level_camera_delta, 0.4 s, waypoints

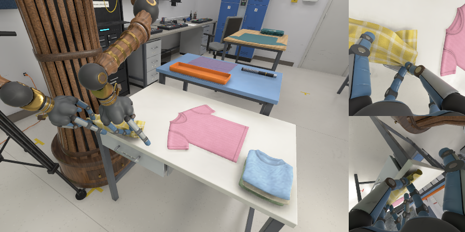R -354 498 654, 48 71 52, 48 -70 52, 0, tips 0 -8 179, 115 0 177, 0 11 179, -115 0 177. L -160 484 589, 26 92 28, 63 -38 68, 0, tips 0 5 181, 115 0 177, 0 -12 180, -115 0 177. Base. Camera 1231, 4 57 82, 100 -6 0

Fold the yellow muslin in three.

R494513490506501493500t500527481i501500500m500462470r500500500 L496508493503500497500t500469479i501500500m500539470r500500500 B500500500
